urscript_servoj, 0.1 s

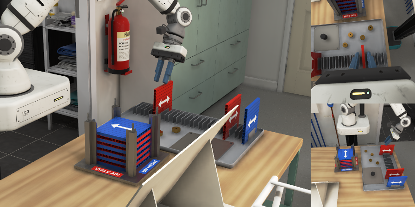R joints -48 40 93 -20 72 149, 450 318 150, -1 -50 -86, -100 1 1, 23. Torso joints 599. Base. Camera 1181 -1059 643, -45 82 -35, 87 49 3
servoj([-0.8307, 0.7041, 1.6235, -0.3568, 1.2481, 2.5985])
rq_move(202)
set_torso([0.599])
set_base([0.000, 0.000, 0.0000])

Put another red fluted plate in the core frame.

servoj([-0.8340, 0.7353, 1.6363, -0.3729, 1.2091, 2.6171])
